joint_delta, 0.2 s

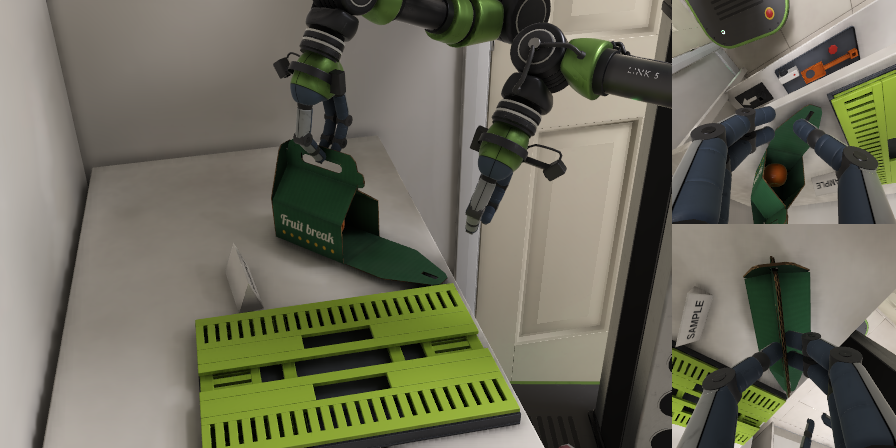R joints -38 13 100 10 -76 165, 473 109 157, -2 -3 -100, -59 -80 3, 0, tips 0 -9 145, 12 8 147, -12 8 146. L joints -36 -43 134 -42 -88 -70, 253 199 94, 24 -10 -96, 38 93 0, 17, tips 0 18 145, 12 -17 146, -12 -16 146. Torso joints 759. Base. Camera 377 1190 686, 7 -85 -52, -100 -5 -4

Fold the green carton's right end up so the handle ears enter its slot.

R522549498532443458500t500520489i500483492m500485493 L548525485504519461503t500502500i500499500m500498500 B500500500
